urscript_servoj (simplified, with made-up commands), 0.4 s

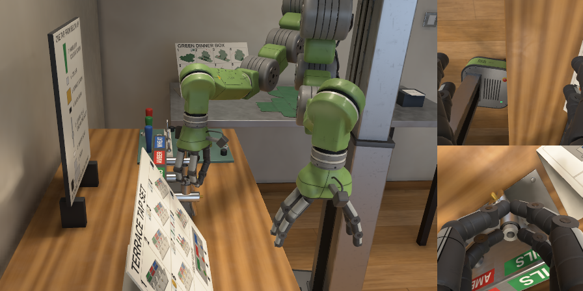R joints -59 41 16 45 137 124 129, 381 311 136, 2 4 -100, 39 92 4, 0, tips 18 -6 146, 18 7 146, -18 16 147, -18 -15 146. L joints 85 -22 86 51 117 151 -140, 115 596 188, 0 0 -100, 99 13 0, 126, tips 18 74 147, 18 -74 147, -18 -74 147, -18 74 147. Torso joints 762. Base. Camera 278 1280 648, 4 -92 -39, -100 -6 4
right: servoj([-1.0352, 0.7171, 0.2732, 0.7937, 2.3925, 2.1594, 2.2567])
right: rq_move(255)
right: set_thumb([0.018, -0.006, 0.146])
right: set_index([0.018, 0.007, 0.146])
right: set_middle([-0.018, 0.016, 0.147])
right: set_ring([-0.018, -0.015, 0.146])
left: servoj([1.4859, -0.3828, 1.4924, 0.8817, 2.0497, 2.6338, -2.4458])
left: rq_move(0)
left: set_thumb([0.018, 0.074, 0.147])
left: set_index([0.018, -0.074, 0.147])
left: set_middle([-0.018, -0.074, 0.147])
left: set_ring([-0.018, 0.074, 0.147])
set_torso([0.762])
set_base([0.000, 0.000, 0.0000])

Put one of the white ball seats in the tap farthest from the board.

right: servoj([-1.0345, 0.7260, 0.2630, 0.7875, 2.4001, 2.1474, 2.2635])
right: set_thumb([0.018, -0.005, 0.145])
right: set_index([0.018, 0.004, 0.145])
right: set_middle([-0.018, 0.010, 0.145])
right: set_ring([-0.018, -0.011, 0.145])
set_base([0.000, 0.000, 0.0001])
